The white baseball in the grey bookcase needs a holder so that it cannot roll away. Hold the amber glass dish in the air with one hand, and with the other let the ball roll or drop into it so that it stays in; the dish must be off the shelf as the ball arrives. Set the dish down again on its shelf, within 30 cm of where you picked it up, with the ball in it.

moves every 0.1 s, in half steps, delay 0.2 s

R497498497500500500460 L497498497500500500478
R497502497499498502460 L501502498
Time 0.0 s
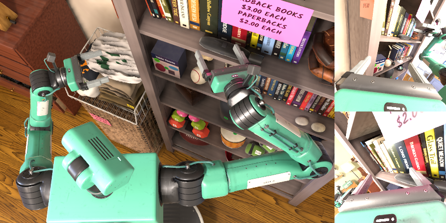C565 R511717395469506595592527528110e584786331 L418754411595507530530491405110e327833388

R495510496497498503460 L507506498499496502500
R490522499491496510460 L521512500497494503500
R488534498487492515460 L532518499496490505500
R489548496483488520473 L542526501495486509500
R487558496480488523500 L550530501494484511500
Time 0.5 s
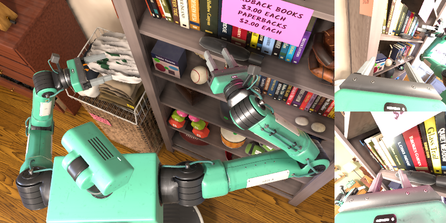C565 R510720395466509594590533529037e583789334 L421756412594509533533490406088e328833389

R489564494478488524500 L554532500494484511500
R495568490475488526500 L555534498494484511500
R500572485473490525500 L553534498494484511500
R504576482474494523500 L552534500494482511500
R509578480472496523500 L552534500494482511500
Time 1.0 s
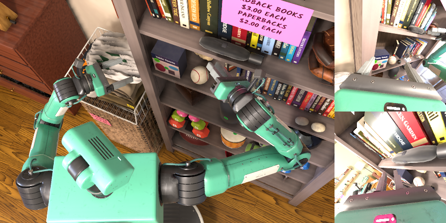C565 R509738395452518586575559529020e575810345 L436765412587521545548489413088e337831394

R515578480472498523500e451586497 L553534498494484511500
R519580479471500520500 L552534500493484510500
R519586479469502519500e463576451 L552534500493482510500
R521588479469504519500e473570420 L552532500494484511500
R524590484467506517500e479560401 L553532498495484509500
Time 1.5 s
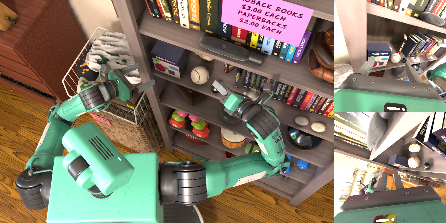C565 R513761390445529579559579513020e562834345 L451775413576532557563489423088e352829398

R521592492469510513500e476550404 L551532499495484509500e549482509
R518596497467512511500e477540400 L551534499494484511500e533456523
R516600501468514509500e473536412 L549534503494484511500e523436528
R518602502468516507500e475524406 L551532504494484511500e526428529
R519602500470518503500e478514403 L551532504493484510500e534426525
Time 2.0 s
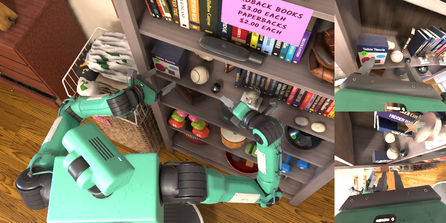C565 R519787388446543572546587482020e555850320 L467785414562542566575492434088e366823401

R520606496471520499500 L552532502493484510500e537426522
R521606492473520498500 L550532501495484509500e541426517
R524606491477522495500 L549532505495484509500e544426512
R526604489482524492500 L546528506495486509500e549434505
R526600489485526489500 L541524504495488509500e546446500
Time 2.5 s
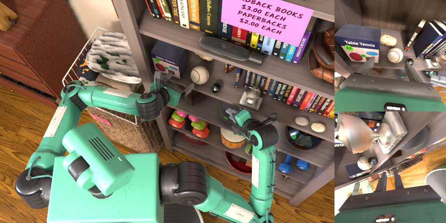C565 R526817388458561567538579452020e545857297 L482795415547552572585496447088e376802408

R527596494488528486500 L531518501496490507500e536458499
R527592500491528481500 L519510500497494503500e526470498
R527582507497526476500 L508504500e511482499
R528572511500524473500
R535568515503518470500 L497498497500500500500
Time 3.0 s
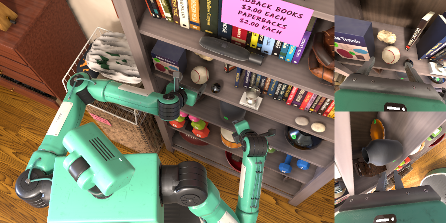C565 R534844388483573567533568434020e529862280 L491800417537557574589500455088e387789408

R543564516508512469500
R557558514512504470500e461500471
R568554511515494471500e476492469
R572544510516488476500e503484471
R571534508516484482500e527478475
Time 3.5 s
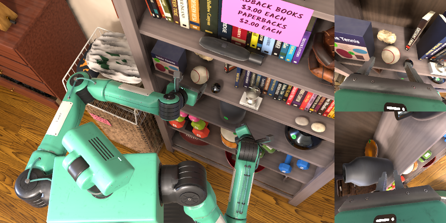C565 R546863392510569572544562435020e516864271 L491800417537557573589500455088e387787409

R557522505512486489500
R539510502508490494500
R521502500506494495500
hold
hold
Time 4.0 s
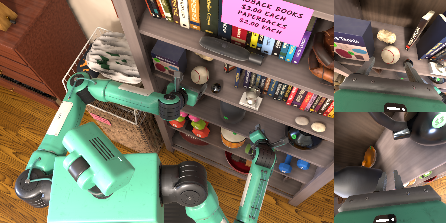C565 R562871394509559580558562447020e521858265 L491800417537557573589500455088e387788409

hold
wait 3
R497496497 L497496497
hold
R499496497
hold
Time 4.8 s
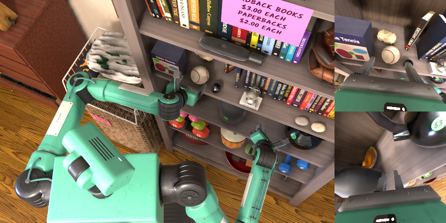C565 R562870394509559580559562448020e522858265 L491800417537557573589500455088e387787409

hold
R501496504501500496500 L501504503e497494501
R507496513500500492500 L505510510e502486501
R513496525500502485500 L510518522e499478502
R517496539500502479500 L515526532e499472502
R522496549501502475500 L517530539e499468502
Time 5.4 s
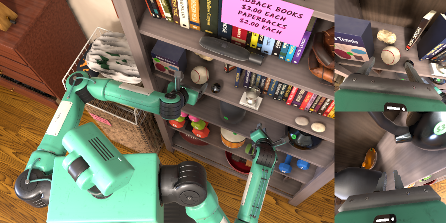C565 R563870396512558581561559448020e522858266 L492802418537557573589500455088e387786409

R525494554501502475500 L517528539
R524494558501502475500 L515524532
R521492559503502478500e503520564 L511520524500500500460
R519494559502502482500e500518565 L507514519500500500460
R517494560500502487500e509514566 L503508511500500500460
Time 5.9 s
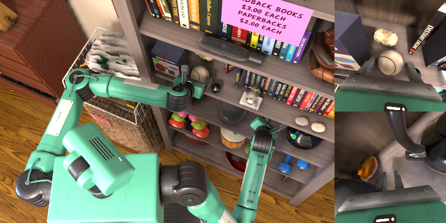C565 R570869411526553581572545447020e525864279 L498810429536557573590500456088e387782409

R515496559500500492500e513510565 L501506504500500500490
R513498559 L499506502500500500490
R512498562500500500500 L499506502498500499490
R510500562498500506500 L499504502
R507506559496500511500e517500566 L498496499
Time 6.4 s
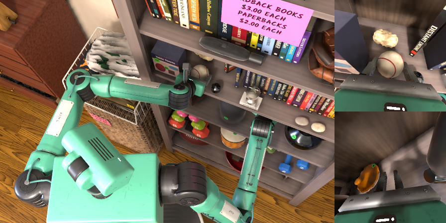C565 R575868428531550581575539447020e528867296 L499811431537557574590500456071e388782409

R502510553497500516500e511500564 L498486499
R494510544498500520500e508496553 L498472499
R490510532498500520500e508494540 L497464495
R492506518500500515500e504496526 L495468494
R493504508499500510500e501498517 L497478495502500501500
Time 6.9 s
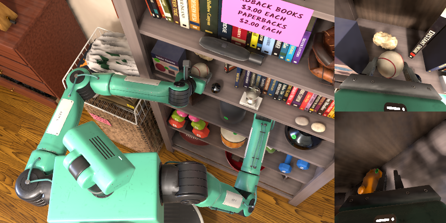C565 R576872443524556579569548446020e532867313 L499808432537558573590499455071e388781409

Re501500509 L497488497
hold
hold
hold
R496498501501498504500
R491502503500498508500
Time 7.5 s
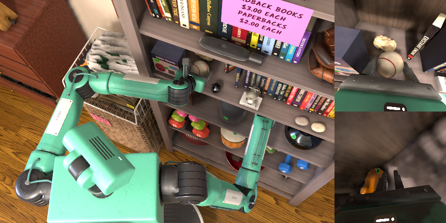C565 R575873445520558579566551445020e533866317 L499804431536557573590500455071e388779409

R484506505499500516500
R475510505497500524500
R468512502495498528500e494502519
R466514502495496530500e494502519
R467516504494492525500e500498519
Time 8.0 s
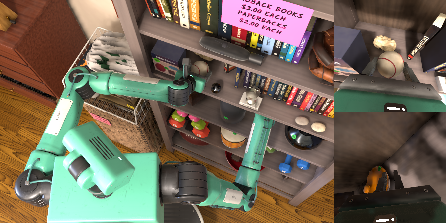C565 R572875446512561578560559445020e533866319 L499804431536557573590500455071e388779409

R472516508492490518500
R477520514493488510500
R482520517492488504500
R484518516492488500500
R487514515494488498500
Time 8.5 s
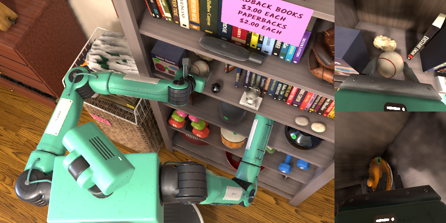C565 R565880449493566575551566445020e533865323 L499804431536557573590500455071e388779409

R488510511497490497500
R489508507499492497480
R492504504
R493504502500498500500
hold
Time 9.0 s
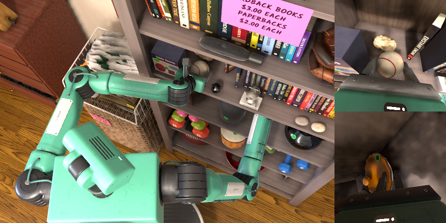C565 R562884453487570570557563448017e536863328 L499804431536557573590500455071e388779409

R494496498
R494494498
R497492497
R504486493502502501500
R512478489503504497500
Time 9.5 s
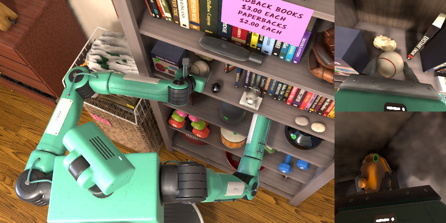C565 R561885453487571570558562448006e536863328 L499804431536557573590500455071e388779409

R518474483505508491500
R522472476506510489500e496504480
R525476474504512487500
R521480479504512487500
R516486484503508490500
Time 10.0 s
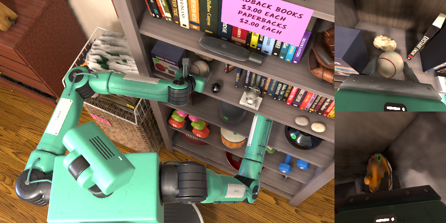C565 R565881450495570572559560446010e536864324 L499804431536557573590500455071e388779409

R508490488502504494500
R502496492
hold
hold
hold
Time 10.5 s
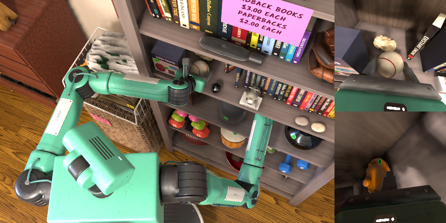C565 R569878446505568573560557443000e535864320 L499804431536557573590500455071e388779409

R497498497499502502520
R497498497501502504500
R495498496501504509500
R494500494500506513500
R492500493502508515500
R489502494502508515500
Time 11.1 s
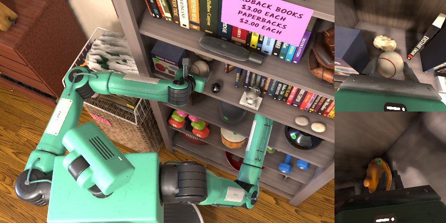C565 R568878446503568573556559442020e535865320 L499804431536557573590500455071e388779409

R487506500498504514500
R487510507496498511500
R490514512496494507500
R489516513495492503500
R489514513496492499500
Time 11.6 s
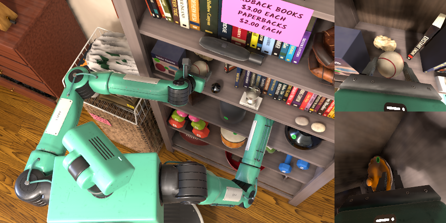C565 R566880446497569573546566440020e533866322 L499804431536557573590500455071e388779409

R488512511496492499500e502496521
R491508510496492499500e500496521
R491504508498494499480
R492504504
R494504505500498500500
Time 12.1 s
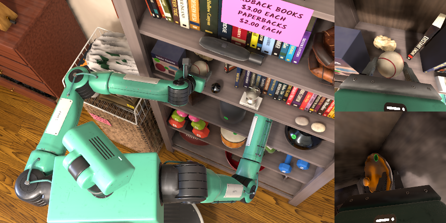C565 R563884450491572569550563441020e534864326 L499804431536557573590500455071e388779409

R497498501
R497498501
hold
hold
hold
R496494499
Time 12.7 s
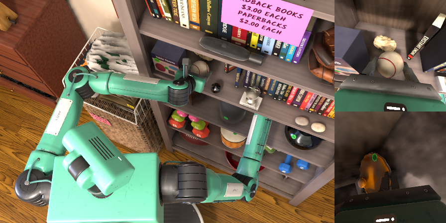C565 R563886451490573568551562441006e534864327 L499804431536557573590500455071e388779409

R499490496
R500486492503500499500
R506480487504502495500
R509478484504502495500
R511478485506502494500
R511480487506504494500
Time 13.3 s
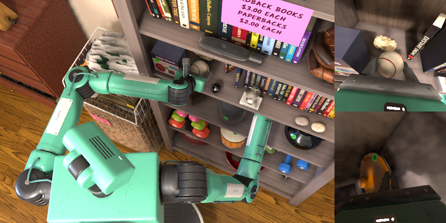C565 R564884449493573568552561441006e535864326 L499804431536557573590500455071e388779409

R507486490506504495500
R504490493503502497500
R501494496503500499500
hold
hold
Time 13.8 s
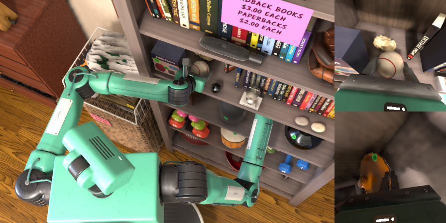C565 R566881446498571570554560441006e535864322 L499804431536557573590500455071e388779409

hold
R502490494505502497500
R507482492506504494500
R513474485508506488500
R521468481512510483500e489508482
R521462479513512479500e481512479
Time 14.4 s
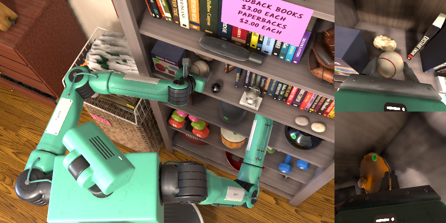C565 R567879446501569572555560442006e535864320 L499804431536557573590500455071e388779409

R521460479515514480500e479512481
R517462480514516481500
R514466477514516483500
R510470474512516489500
R507474471513518493500
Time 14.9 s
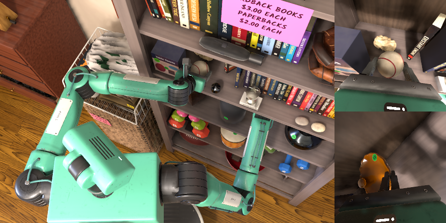C565 R573871441523560577558555440006e530867314 L499804431536557573590500455071e388779409

R504482468511518497500
R503488463510516503500e456516488
R501492463510516507500e459514491
R501500463509516511500e463512490
R503508463507514517500e468510490
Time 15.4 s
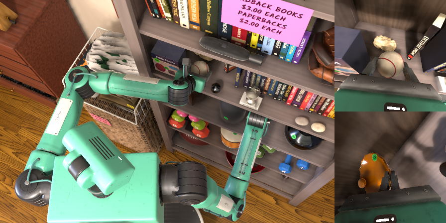C565 R576866433538551577551558436006e519872310 L499804431536557573590500455071e388779409

R503514463508514521500
R503520465506514527500
R503522465505512531500
R501526465506508533500
R499526464506508533500e489502488
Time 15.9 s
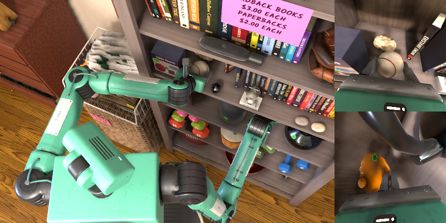C565 R577870423540554574531569434006e511874306 L499804431536557573590500455071e388779409

R497524463506506533500e488502490
R492520464506504535500e496500486
R490518459506500535500e502496480
R487512454506498535500e504494474
R483506448506494533500e504494468 L498496493500502500500
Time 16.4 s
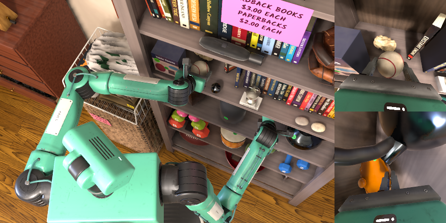C565 R577878414525561575502577436006e508875302 L499804431536557573590500455071e388779409

R480504443506490529500e504492461 L498496487500504500500
R477500438505488525500e503490457 L500496473500510500500
R478496436504488520500e502488454 L502498454499516502500
R478494436502486513500e502488454 L505502437499524504500
R479492435501484509500e502486453 L509506425497532503500
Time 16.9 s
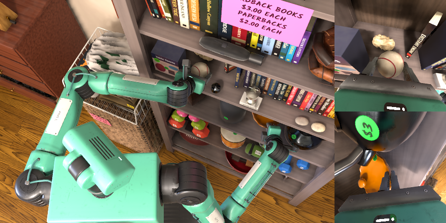C565 R572881399501563578484577438006e509872291 L499804428539558572588500452071e387779409

R481488435501482503500e500484452 L510514421497534503500
R483486434501482496500e500482452 L512520422497536503500
R482482438499480491500e501480450 L514528423497536503500
R477478440500478487500e503478451 L515534425497536503500
R471472447500476485500e500476454 L517540428496536505500
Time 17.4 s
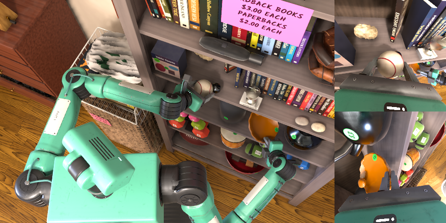C565 R567879382485562577490576436006e509868277 L502807409556560557570501429071e385780410

R464468455500474481500e499478458 L516546430496536505500
R455466469500472479500 L517550434497536503500
R448466479502472480500 L516552436497536503500
R440464490505472478500 L517556438497536503500
R435464494507472479500 L518558443497534503500
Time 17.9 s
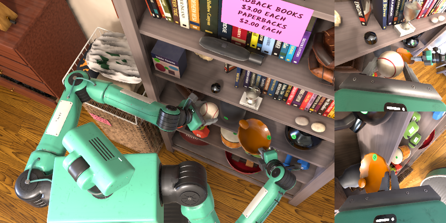C565 R558872369478567571518574435006e509862264 L507819390569564533542501409071e385787409

R432464497508472482500e490492484 L516560455499526504500e515520492
R429464499508472482500e489494488 L517560467499518502500e518520491
R433468500507476483500e491494489 L517560480499512502500
R441472500509480486500e490494491 L515558492
R458478499507484492500e493498496 L513550498
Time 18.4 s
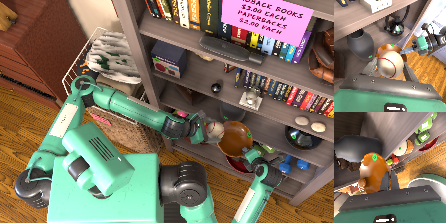C565 R540864368473570567549569447006e507858257 L513836376574566512516500401071e388794407

R473486498506490495500e498498499 L511542499
R485490500e498500499 L506534500500500500500
Re499500502 L504524499
R499496497 L502514501
R499498497501500503500 L500506500
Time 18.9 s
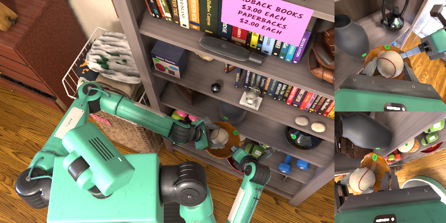C565 R530860368471569566562566457006e505857255 L517850376574567510513500401071e391801405

L499502497
hold
hold
hold
L496496499500500500512
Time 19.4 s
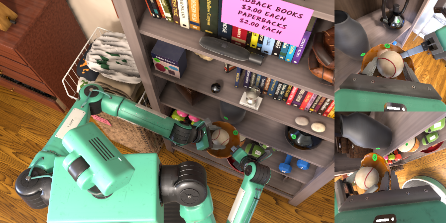C565 R530860368471569566561566457006e505857255 L518852376574567510513500401071e392803404

hold
hold
L499498497
hold
hold
hold
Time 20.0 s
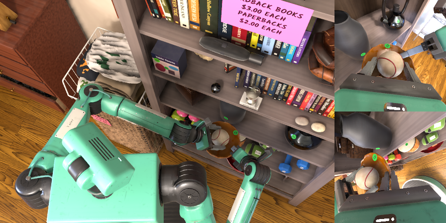C565 R530860368471569566561566457006e505857255 L517852376574567510513500401083e392803404

hold
hold
hold
L494492498
L489482496
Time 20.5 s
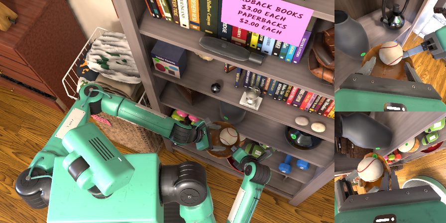C565 R530860368471569566561566457006e505857255 L517852376574567510513500401083e392803404

R501496496501502503500 L480468496
R506498494501504503500 L471454493
R516504488502508501500 L459446489
R530510484500514500500 L447444488e461466517
R544514480500520500500 L438448483e455468517
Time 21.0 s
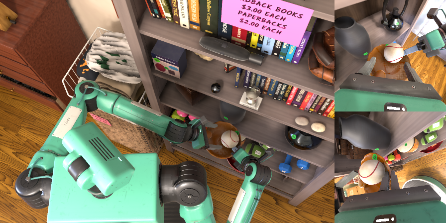C565 R532860367472569567560566456006e505857255 L512844375574567510513500401083e388800406

R557522478502526501500 L431456480e449474515
R565528479500530500500 L429464478e448480513
R566530485500532500500 L433470479e451484510
R562532496500534500500 L448478484e462486507
R560536508500536500500 L466484489
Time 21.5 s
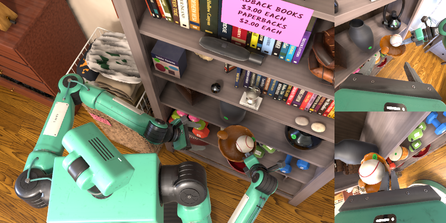C565 R547867362489570570549565442006e498857253 L495832371574567510513500401083e375792410

R555534519501534498500e481530546 L482490492
R547530530501530498500e484534556
R538524539502528501500
R530520545502526501500
R522512549503520499500
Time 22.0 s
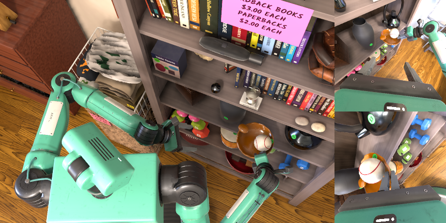C565 R562877367512572569528564428006e493864263 L489829369574567510513500401083e369790411

R518508550503516499500e502526561
R516506549503510499500e507522559
R513506546500506500500e513516550
R511504539498502499500e521510540
R511502531498500499500e519508531
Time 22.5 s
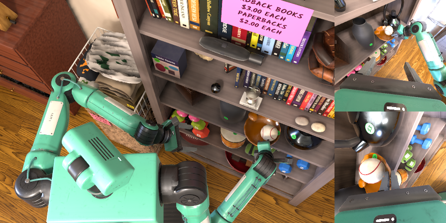C565 R569882381523572565517563424006e494872279 L489830369574567510513500401083e369790411

R507502523499500497500
R505502516497500497500
R501502509496498499500 L496498499
R499502504496498499500
R500502500497500497500
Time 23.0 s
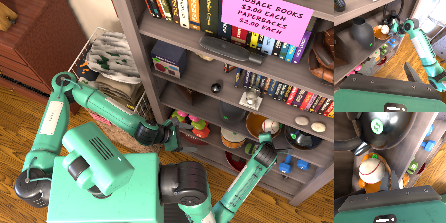C565 R572884388525575561517559421006e499874288 L489830369574567510513500401083e369790411

hold
R498496499
R498496499502500501500
hold
hold
